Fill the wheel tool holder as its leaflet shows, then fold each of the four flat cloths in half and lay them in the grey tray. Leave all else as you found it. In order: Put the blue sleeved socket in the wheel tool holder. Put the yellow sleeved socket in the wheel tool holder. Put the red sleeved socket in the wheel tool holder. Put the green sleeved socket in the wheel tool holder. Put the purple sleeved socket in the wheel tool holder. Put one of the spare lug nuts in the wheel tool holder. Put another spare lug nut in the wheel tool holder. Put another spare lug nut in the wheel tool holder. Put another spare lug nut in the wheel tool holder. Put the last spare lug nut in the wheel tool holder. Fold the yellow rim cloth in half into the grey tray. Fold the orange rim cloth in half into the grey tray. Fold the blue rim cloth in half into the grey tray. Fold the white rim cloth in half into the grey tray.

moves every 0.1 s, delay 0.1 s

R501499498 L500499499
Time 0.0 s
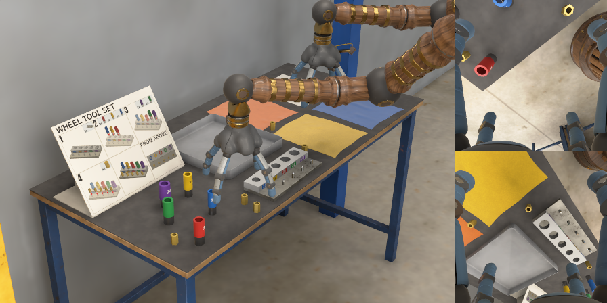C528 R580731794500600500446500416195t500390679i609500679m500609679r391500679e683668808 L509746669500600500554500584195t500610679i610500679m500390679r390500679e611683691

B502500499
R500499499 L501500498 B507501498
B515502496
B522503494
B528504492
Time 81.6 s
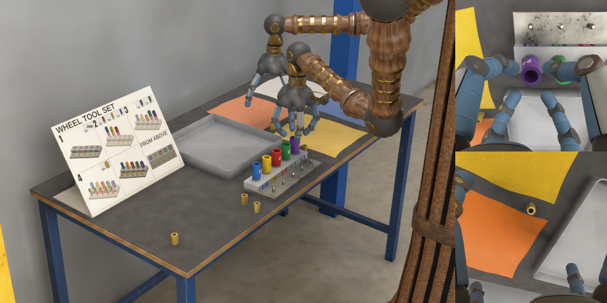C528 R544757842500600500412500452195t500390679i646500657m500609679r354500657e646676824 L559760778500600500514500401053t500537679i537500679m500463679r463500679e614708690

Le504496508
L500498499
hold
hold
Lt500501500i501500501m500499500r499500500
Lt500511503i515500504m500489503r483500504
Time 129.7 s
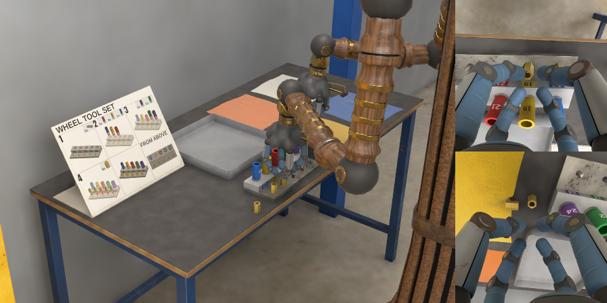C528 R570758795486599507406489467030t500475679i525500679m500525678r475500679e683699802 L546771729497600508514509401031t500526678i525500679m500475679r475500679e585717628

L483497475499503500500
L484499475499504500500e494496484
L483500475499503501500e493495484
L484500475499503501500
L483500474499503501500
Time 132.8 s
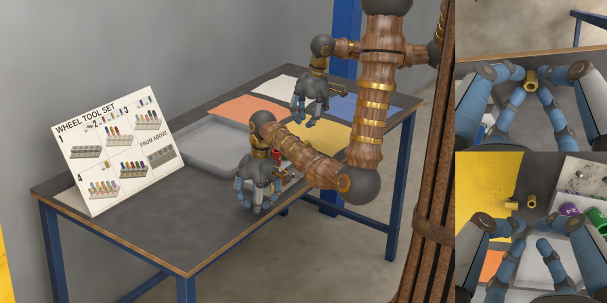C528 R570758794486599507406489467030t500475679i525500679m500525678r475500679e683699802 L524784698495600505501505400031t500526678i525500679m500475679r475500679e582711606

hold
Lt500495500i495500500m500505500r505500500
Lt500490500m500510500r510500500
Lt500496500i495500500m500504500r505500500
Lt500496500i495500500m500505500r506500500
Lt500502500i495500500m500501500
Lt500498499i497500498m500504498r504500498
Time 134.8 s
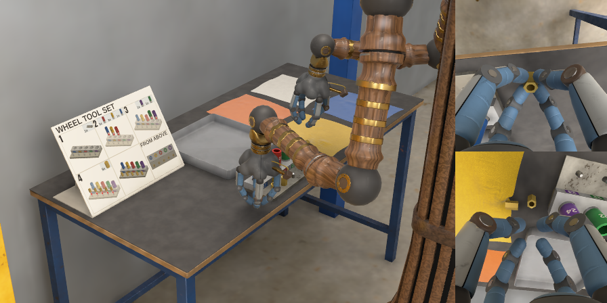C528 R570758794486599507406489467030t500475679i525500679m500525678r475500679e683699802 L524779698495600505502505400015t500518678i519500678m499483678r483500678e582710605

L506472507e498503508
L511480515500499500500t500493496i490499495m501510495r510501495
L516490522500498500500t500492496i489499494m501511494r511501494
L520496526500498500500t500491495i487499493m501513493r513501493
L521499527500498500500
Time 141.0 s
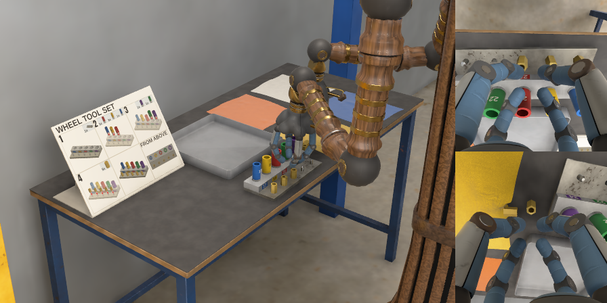C528 R570763794490599505405492469030t500475679i525500679m500525678r475500679e681700801 L553766740492600504514505401036t500528679i528500679m500472679r472500679e589718640

R500509499 L478491477
R500509499500500499500 L478492476
R501510499500500499500 L478491477
R501510499 L478491477
R500510499 L479491478
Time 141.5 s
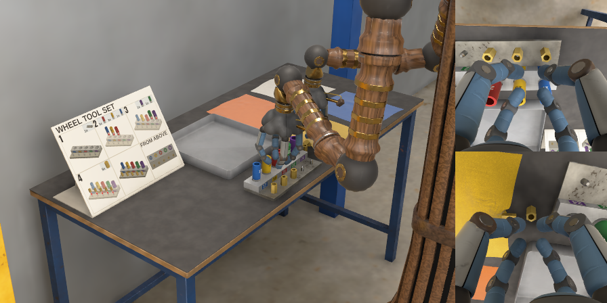C528 R570769794492600504405494470030t500475679i525500679m500525678r475500679e679701800 L540761727492600504514505401036t500528679i528500679m500472679r472500679e586717633

R500509498 L478491477
R501509498 L478491477
R501509499 L480491479e496499493
R501508500 L484493482
R500505500 L487494486
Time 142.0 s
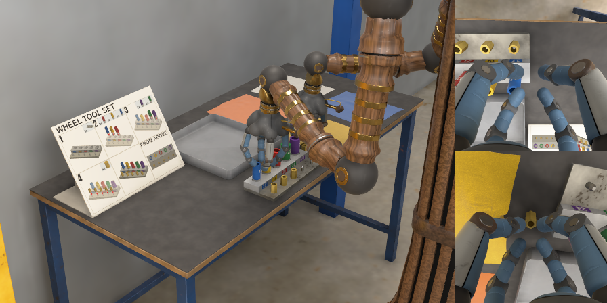C528 R570775794492600504405494470030t500475679i525500679m500525678r475500679e679701798 L529757716492600504513505401036t500528679i528500679m500472679r472500679e585717627

R500503499 L490496489
R501502499 L495497493
hold
hold
L501500499
hold
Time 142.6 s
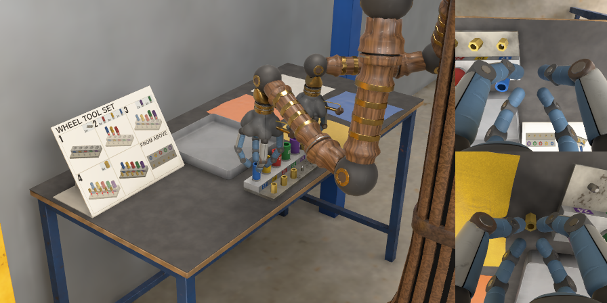C528 R570776794492600504405494470030t500475679i525500679m500525678r475500679e679702798 L525755712492600504514505401036t500528679i528500679m500472679r472500679e584716626

hold
R501502499
R501505500
R500508500
R500510499
R501511499
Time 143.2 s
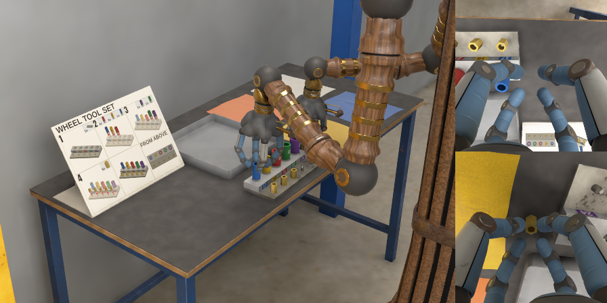C528 R570779794492600504405494470030t500475679i525500679m500525678r475500679e679702798 L525755712492600504514505401036t500528679i528500679m500472679r472500679e584716626

R501511500
R501508499
R501506499
hold
hold
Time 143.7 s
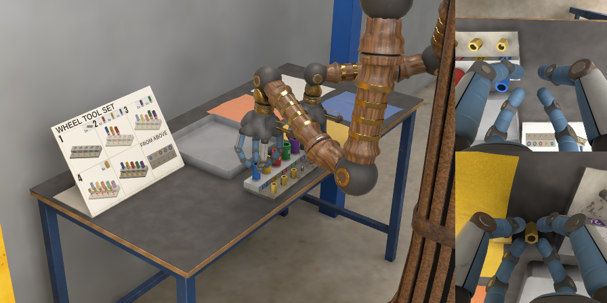C528 R570784794492600504405494470030t500475679i525500679m500525678r475500679e679702797 L525755712492600504514505401036t500528679i528500679m500472679r472500679e584716626

R500499499
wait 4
R500499498
hold
hold
hold
Rt500505500i495500500m500496500r505500500
hold
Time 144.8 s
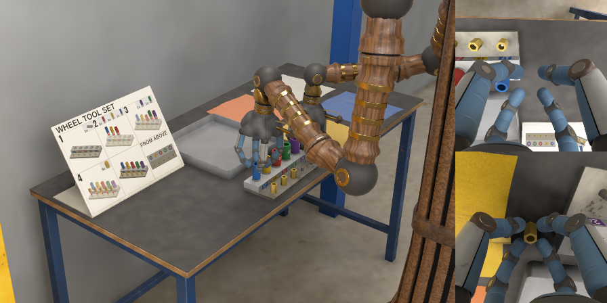C528 R570784794492600504405494470030t500475679i525500679m500525678r475500679e679703796 L525755712492600504514505401036t500528679i528500679m500472679r472500679e584716626

Rt500505500i495500500m500496500r505500500
Rt500505500i494500500m500495500r506500500
Rt500505500
Rt500501499i498500499m500498500r501500499
Rt500504497i493500496m500495497r506500496
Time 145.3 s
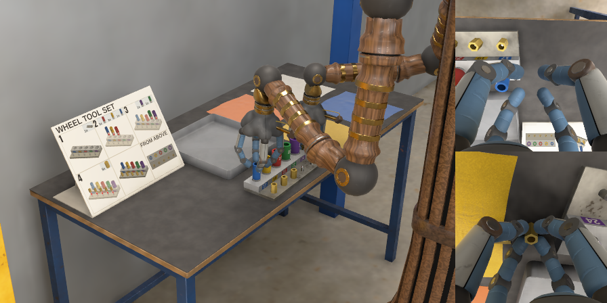C528 R570784794492600504405494470018t500482680i519500680m500519679r481500680e679703796 L525755712492600504514505401036t500528679i528500679m500472679r472500679e584716626

Rt500508495i488499493m500490494r511500493
Rt500510494i485499491m500487492r515500492
hold
Rt500509495
hold
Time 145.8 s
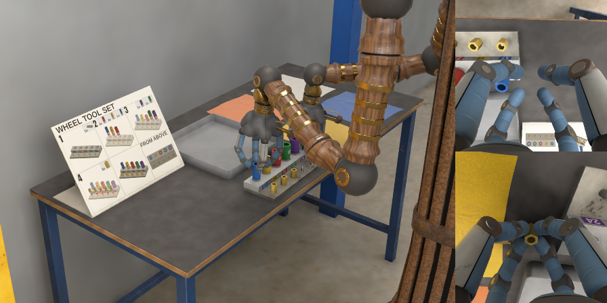C528 R570784794492600504405494470015t500483678i517500678m500517678r483500678e679703796 L525755712492600504514505401036t500528679i528500679m500472679r472500679e584716626

hold
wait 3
R501494500
R501489500
R501484499
R501479499
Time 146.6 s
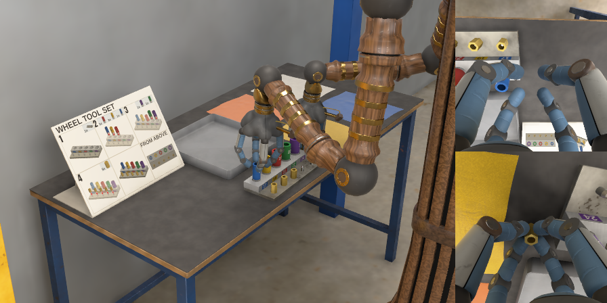C528 R570782794492600504405494470015t500483678i517500678m500517678r483500678e679702797 L525755712492600504514505401036t500528679i528500679m500472679r472500679e584716626

R502473498
R504471495
R509477487500502500500
R515485479500504500500i486498492m500489494r513501493
R518493473500504500500
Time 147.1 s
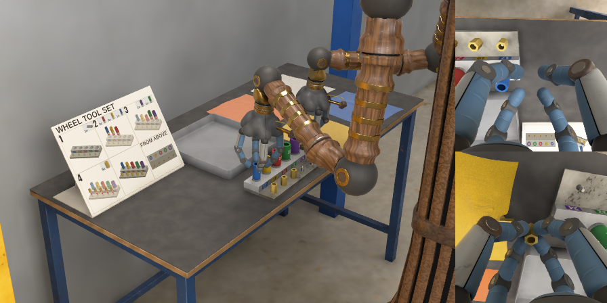C528 R573768790492600504404493472015t500483678i517500678m500517678r483500678e681701799 L525755712492600504514505401036t500528679i528500679m500472679r472500679e584716626

R517498472500503499500
R510500470500503499500
R501500469500504500500e495509485
R492500470500504500500e487512481
R485499471500503499500e480513480
